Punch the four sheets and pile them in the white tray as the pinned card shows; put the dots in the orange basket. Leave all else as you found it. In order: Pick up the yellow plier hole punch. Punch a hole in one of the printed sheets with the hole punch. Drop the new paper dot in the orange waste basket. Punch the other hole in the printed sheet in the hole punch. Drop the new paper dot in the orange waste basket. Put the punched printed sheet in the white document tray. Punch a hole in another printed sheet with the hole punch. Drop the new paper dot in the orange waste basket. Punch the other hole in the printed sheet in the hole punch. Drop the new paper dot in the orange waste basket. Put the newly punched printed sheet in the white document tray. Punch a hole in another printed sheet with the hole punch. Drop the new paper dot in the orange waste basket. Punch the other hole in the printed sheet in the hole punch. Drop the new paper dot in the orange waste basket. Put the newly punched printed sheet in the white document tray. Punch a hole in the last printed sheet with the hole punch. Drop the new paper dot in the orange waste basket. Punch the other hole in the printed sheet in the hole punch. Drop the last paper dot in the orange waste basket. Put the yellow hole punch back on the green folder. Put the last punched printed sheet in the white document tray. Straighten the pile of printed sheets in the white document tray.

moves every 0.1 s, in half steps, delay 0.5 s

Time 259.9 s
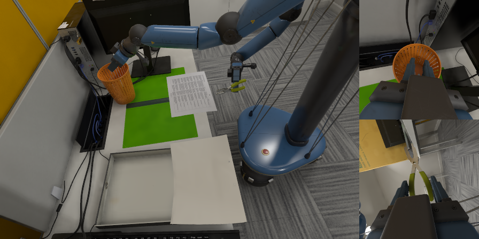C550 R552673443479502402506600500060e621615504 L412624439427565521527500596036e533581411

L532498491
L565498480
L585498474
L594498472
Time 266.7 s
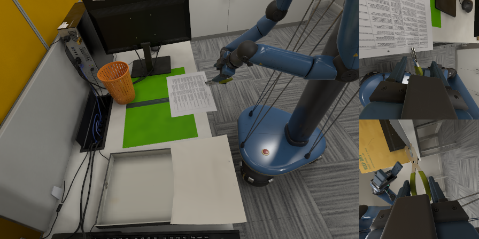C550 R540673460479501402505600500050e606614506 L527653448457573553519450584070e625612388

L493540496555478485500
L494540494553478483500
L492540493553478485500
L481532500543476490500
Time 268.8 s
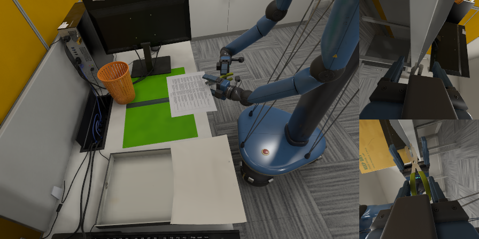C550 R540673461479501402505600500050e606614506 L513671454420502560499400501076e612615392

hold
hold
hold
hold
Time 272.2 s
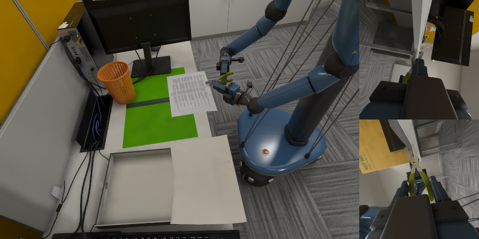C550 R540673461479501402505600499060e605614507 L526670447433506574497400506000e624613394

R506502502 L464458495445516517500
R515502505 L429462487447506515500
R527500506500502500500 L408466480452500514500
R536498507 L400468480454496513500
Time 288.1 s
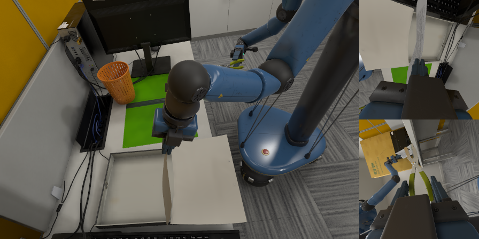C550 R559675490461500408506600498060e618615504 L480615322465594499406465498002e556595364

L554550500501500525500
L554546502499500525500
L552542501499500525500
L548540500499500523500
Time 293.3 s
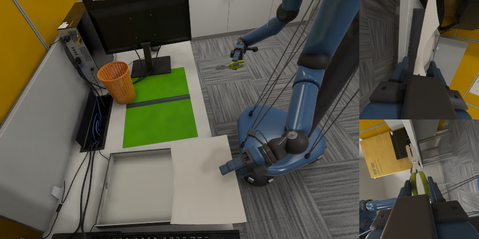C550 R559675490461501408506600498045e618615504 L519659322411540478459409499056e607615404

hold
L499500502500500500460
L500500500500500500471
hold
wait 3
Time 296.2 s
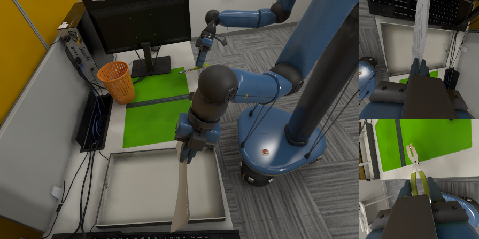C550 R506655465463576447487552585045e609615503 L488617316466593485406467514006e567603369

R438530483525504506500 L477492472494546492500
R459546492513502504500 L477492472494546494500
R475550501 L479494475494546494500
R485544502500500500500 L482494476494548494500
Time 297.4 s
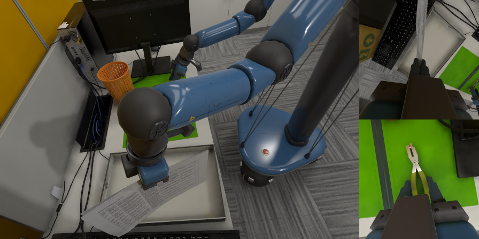C550 R472668455450586494490501600045e575602487 L470609297480598498468495594006e542569347

L499546529494502500500
L499546537490500499500
L500546548484500499500
L500546554479500500500
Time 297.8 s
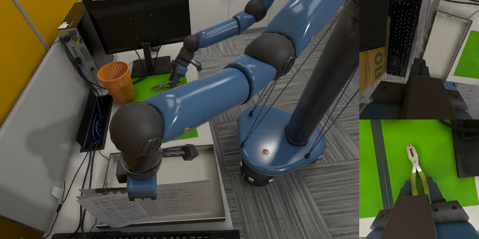C550 R472668455450586494490501600045e575602487 L468612294481598498495501600006e540565345

L501546559475500501500
L500544561473500500500
L501544559473500500500
L499546556473500500500
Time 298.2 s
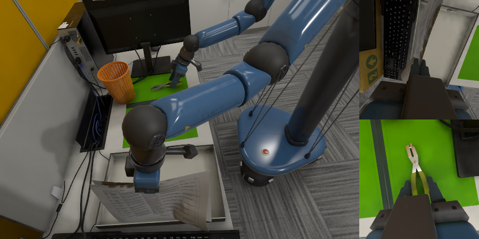C550 R472668455450586494490501600045e575602487 L468623301482598492497507600006e542574351

L501548552471500499500
L499548550471500499500
L500550548471500499500
L501550544471500499500
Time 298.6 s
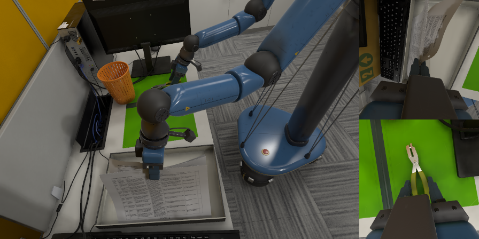C550 R472668455450586494490501600045e575602487 L468633314482595474497526596006e547589365

L500548540473500500500
L500546535477500501500
L501544532481500500500
L503540526484500499500
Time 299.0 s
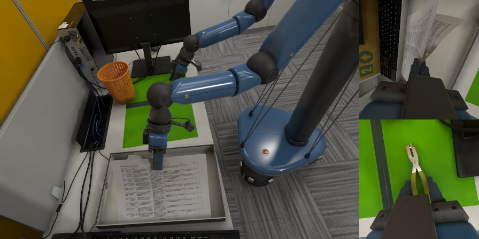C550 R472668455450586494490501600045e575602487 L467644325483587454497547588006e552598378

L501538523485500500500
L500532521487502500500
L499516510
L501504502
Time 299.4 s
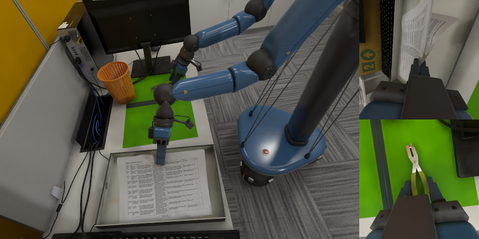C550 R472668455450586494490501600045e575602487 L467654334483576437497563577006e555601386

hold
hold
hold
R500500500500500500535 L500500500500498500510
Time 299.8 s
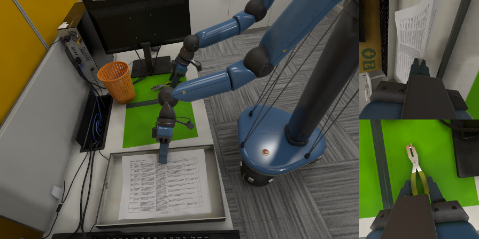C550 R472668455450586494490501600045e575602487 L467662339483569430498571570006e554601390

hold
hold
hold
hold
L500498500
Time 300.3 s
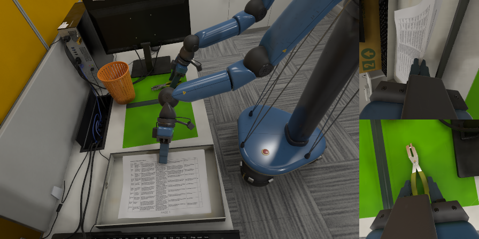C550 R472668455450586494490501600045e575602487 L467662339483569430498571571006e554601390

R502496501 L499498502
R508472500 L501488511
R518444501 L500478521
R539434503 L502470528
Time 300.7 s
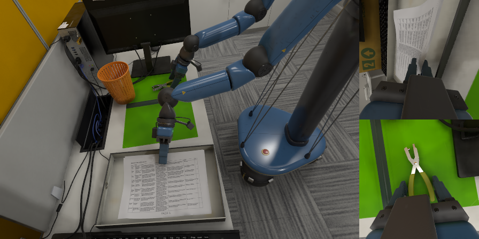C550 R472668455450586494490501600076e575602487 L467662339483569430498571571016e553600390

R559440506 L503466530502500501500
R578452505 L512450537511500499500
R592464505 L520430544521500500500
R598468507 L527418548527500500500
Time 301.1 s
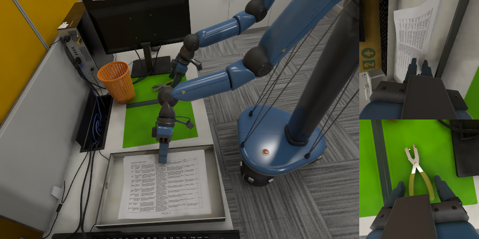C550 R473666455450586494490501600080e576603487 L467661340483569430498571571016e554601391

R600468508 L532418547529500501500
R600470508 L520448529519500500500
R594472506 L507482511507500498500
R560484504
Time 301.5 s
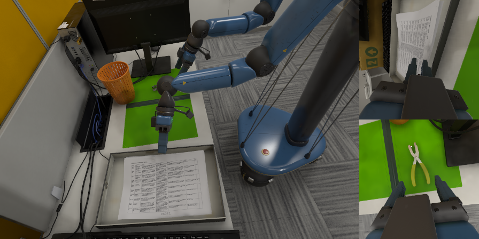C550 R485653456449586494490501600080e588609491 L468653347483572432498568573016e557603393

R520496502
hold
hold
L530484532517500507540
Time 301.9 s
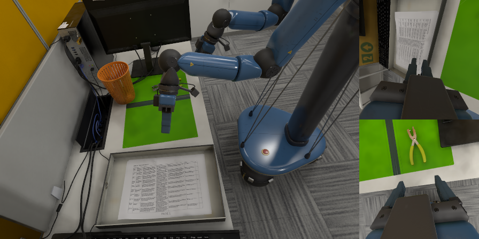C550 R509645458449586494490501600080e609615499 L473638356482583447498554584016e561605394

L560466564531500514540
L573458577535502517540
L573458577535502515540
L568460577537500516540
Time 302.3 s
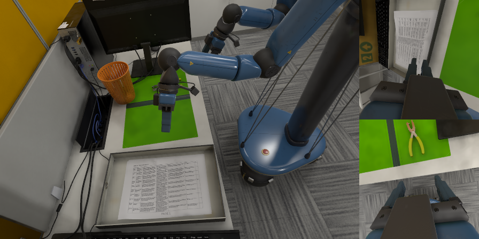C550 R514643459449586494490501600080e611615499 L473638356483583447498553585016e561605394

L566460577537500516540
L568460577536502513527
L566460572534502512500
L541474544522500509500
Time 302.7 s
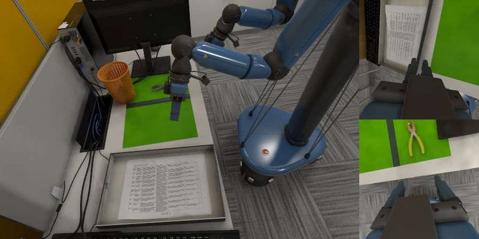C550 R514643459450586494490501600080e611615499 L483632368475589463494537593024e572610395

L514492515
hold
hold
R500500500
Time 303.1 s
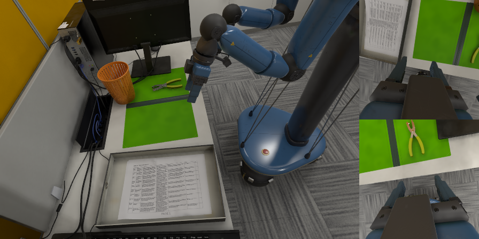C550 R514643459450586494490501600080e611615499 L498623385463592488492510599070e585614396

L502498501
hold
hold
hold
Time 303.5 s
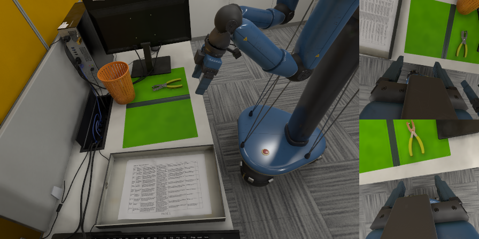C550 R514643459450586494490501600080e611615499 L503619391459591496492500600080e590615396

hold
hold
L478516462499494502476
L459534423499488502500
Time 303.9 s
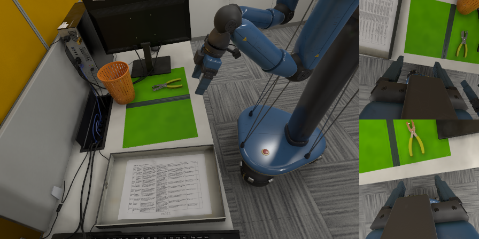C550 R514643459450586494490501600080e611615499 L503619391459591496492500600080e590614396

L451540408499486502500
L451540408499486504500
L451540408498486506500
L453538408498486506500
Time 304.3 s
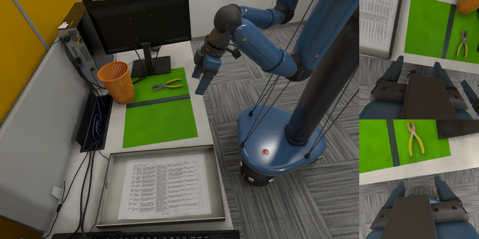C550 R514643459450586494490501600080e611615499 L502620390459591496492500600080e589614396

L452536410498486506500
L452538410499486504500
L453540408499486504500
L451540408496484505500
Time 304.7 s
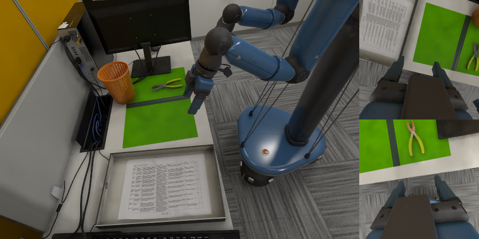C550 R514643459450586494490501600080e611615499 L493628372458591492483500598069e585614393

L451538408496484505500
L452536410499486504500
L456540413499486504500
L459544421499488504500
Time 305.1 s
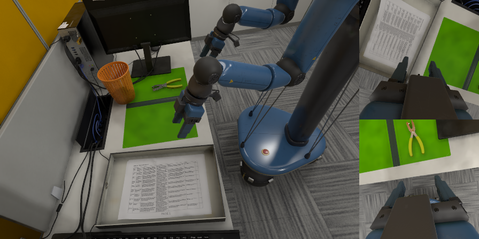C550 R514643459450586494490501600080e611615499 L483636352457589487472500596056e578611387

L471554443499492504500
L483562468499494504500
L493564488
L499558498
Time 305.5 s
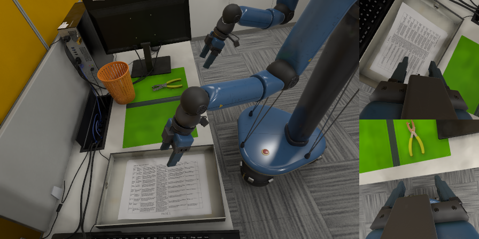C550 R514643459450586494490501600080e611615499 L473645332456588482462500593056e568607379

L502544501498500499500
L502526501
L500512500
hold
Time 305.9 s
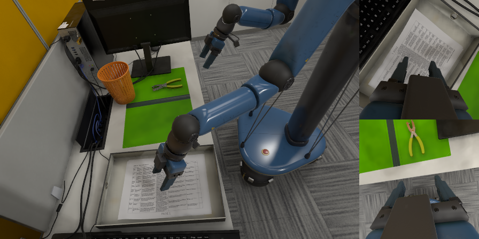C550 R514643459450586494490501600080e611615499 L466657319455587478456500590056e561601372

hold
hold
L502502501
hold
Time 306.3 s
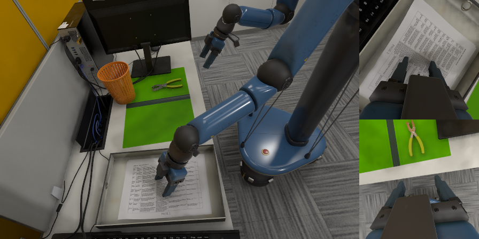C550 R514643459450586494490501600080e611615499 L466667318456587477455501590056e560600371

L500502500
hold
hold
hold
L500500500
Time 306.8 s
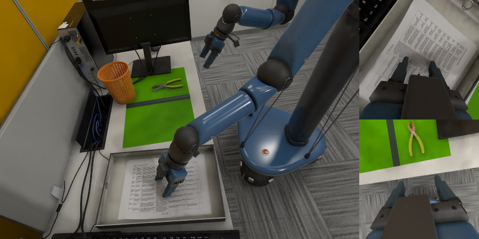C550 R514643459450586494490501600080e611615499 L466668318455587477455501590056e560600371

L500502500
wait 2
L504502501500502500500
L508502500
L510502501500504500500
L510504501
L512504502501504498500
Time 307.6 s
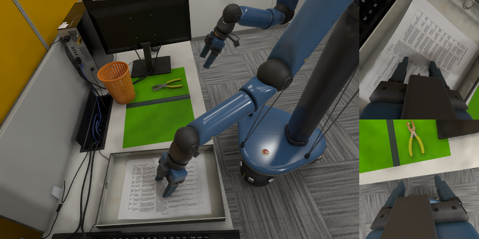C550 R514643459450586494490501600080e611615499 L466668318455587477455501590056e560600371

L510504503
L506504502500502500500
hold
hold
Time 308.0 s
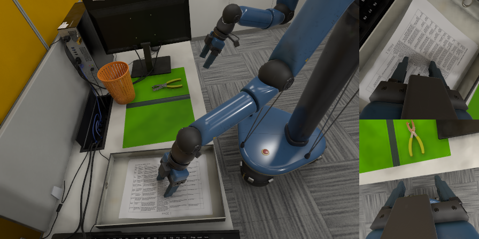C550 R514643459450586494490501600080e611615499 L468668318455586478458500591056e561601372

hold
L502496501
L502482501
L500454500
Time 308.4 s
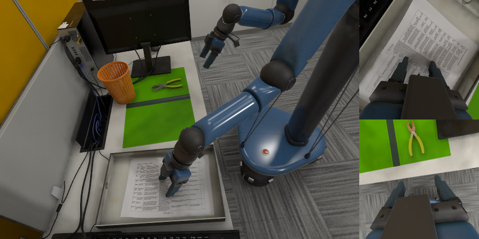C550 R514643459450586494490501600080e611615499 L469668319454586479459500591056e563602372

L499428502
L500416506501494498500
L504418516499486496500
L510444536499468491500
L517474555497450489500
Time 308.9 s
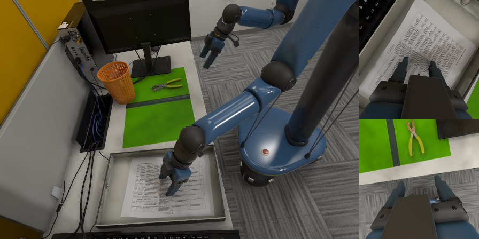C550 R514643459450586494490501600080e611615499 L469666319454587479459500591056e563603372

L521494563496442486500
L522500565496442486500
L522502565496442486500
L523502568496440486500
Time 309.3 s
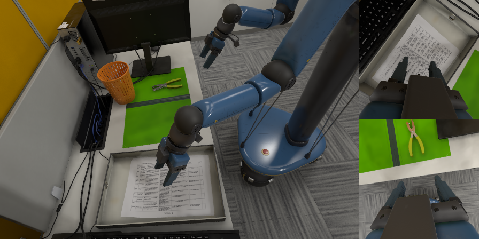C550 R514643459450586494490501600080e611615499 L470647323460588473448502585056e564604376

L523502570496440484500
L523502570496442484500
L523502570498442487500
L522502565497446489500
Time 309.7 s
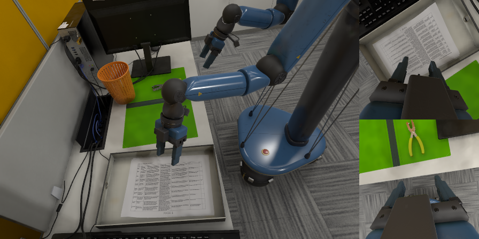C550 R514643459450586494490501600080e611615499 L475647337485590458417512554056e560604384

L514500542499466491500
hold
hold
L501500498500500500500
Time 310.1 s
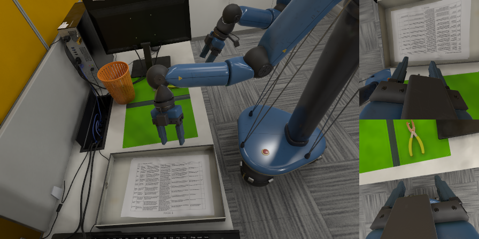C550 R514643459450586494490501600080e611615499 L479647351511589455404522518056e553600389

hold
hold
L500498500 B503506499
B509515499
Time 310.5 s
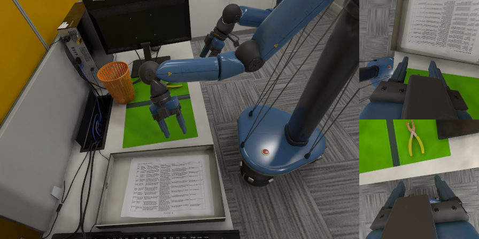C550 R514643459450586494490501600080e611615499 L481647358525587458404526498056e546595391

B515527500
B520536501
B524545500
B527550500
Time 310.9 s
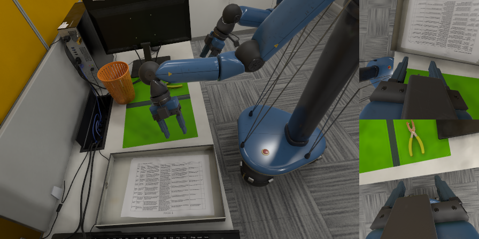C550 R514643459450586494490501600080e611615499 L481647358525587458404526497056e546595391

B529554500
B530554500
B529553500
B527550500
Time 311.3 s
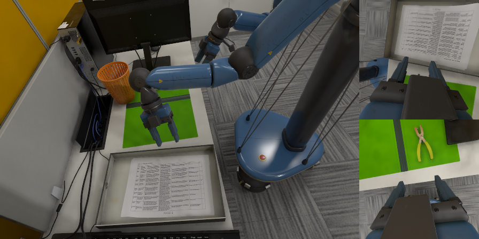C550 R503643445449586494490501600080e600615485 L471647344525587458404526498056e535595377

B525546500
B521539500
B516530500
B511520500
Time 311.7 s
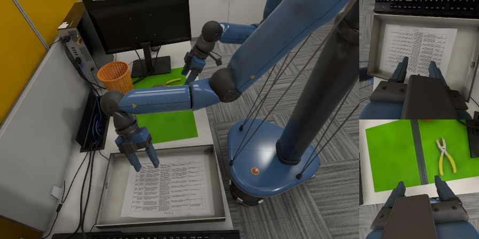C550 R489643425450586494490501600080e588615469 L456647325525587458404526498056e523595360

B505509500
hold
hold
hold
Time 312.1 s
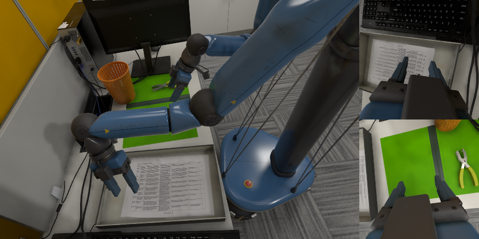C550 R475644407450586494490501600080e573615450 L442648307525587458404527498056e509595342

hold
hold
hold
hold
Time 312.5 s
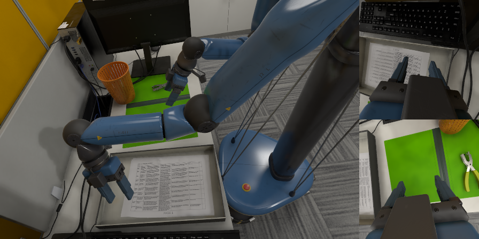C550 R473644404450586494490501600080e570615445 L440647304525587458404527498056e505595337

hold
L500522494500500494524
L497546482498500487500
L497550482497500489500
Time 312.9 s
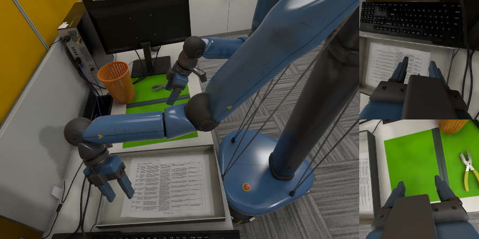C550 R473643404450586494490501600080e570615445 L440647304525587458404526498056e505595337

L499544489500502494500
L502536494
L506530495500500500500
L509524499
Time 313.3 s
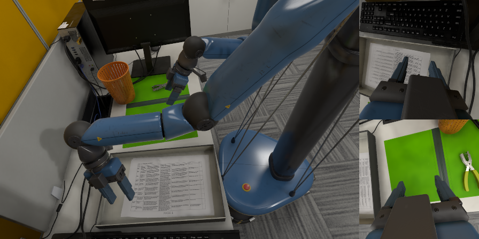C550 R473643405449586494490501600080e570615445 L440651303528586458405530498056e504594336

L511520499
L515512498
L517504499
L518500501
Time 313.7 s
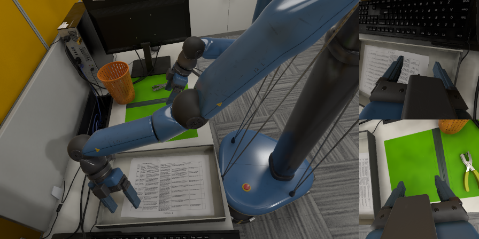C550 R473643404450586494490501600080e570615445 L440660300532584457406535498080e498589335

L518498501
L512498502
hold
hold
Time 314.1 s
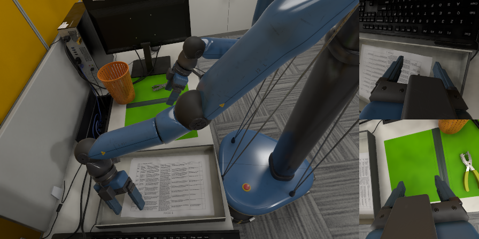C550 R473643405450586494490501600080e570615445 L443664300532584457406534498080e500590335

L500500500
hold
hold
L501500498
